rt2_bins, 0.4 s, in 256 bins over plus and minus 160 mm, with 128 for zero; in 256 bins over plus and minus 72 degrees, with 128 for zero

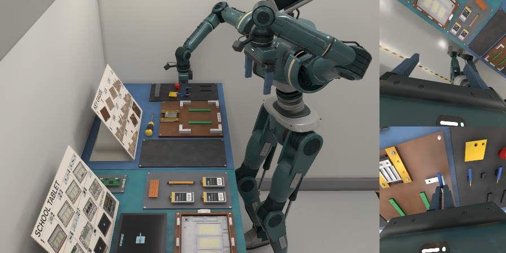R 309 -444 74, -1 -1 -100, -34 -94 1, 7. L 359 379 521, 0 0 -100, 0 -100 0, 110. Base. Camera 960 1428 1109, -29 -80 -53, -94 34 0

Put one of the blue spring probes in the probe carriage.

0 172 189 126 128 127 129 255 128 128 128 128 128 128 0 128 128 128
